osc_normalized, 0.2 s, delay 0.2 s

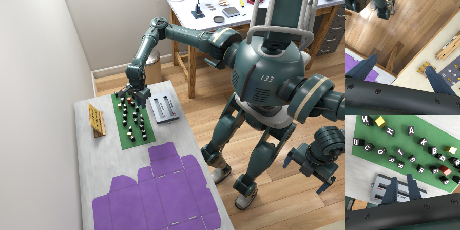R 422 -371 95, 0 0 -100, 21 -98 0, 21. L 292 356 240, 0 0 -100, 0 100 0, 110. Base. Camera 835 390 1031, -40 -50 -77, -75 66 -4

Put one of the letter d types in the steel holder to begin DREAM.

[0.077, -0.232, -0.084, -0.003, -0.001, -0.415, 0.61, 0.000, 0.000, 0.000, 0.000, 0.000, 0.000, -1.00, 0.000, 0.000, 0.000]
